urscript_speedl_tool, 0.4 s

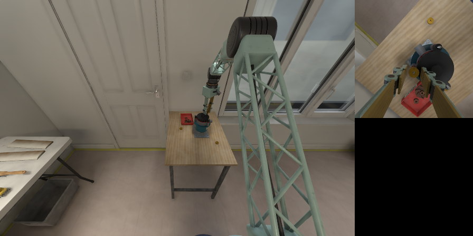R 273 614 897, 0 100 0, -80 0 -60, 40. Base. Camera 830, 0 61 79, 100 0 0

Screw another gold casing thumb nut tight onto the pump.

speedl(in_tool([0.001, 0.000, -0.042, 0.00, 0.00, -0.12]), a=5)
rq_move(197)
set_base([0.000, 0.000, 0.000])
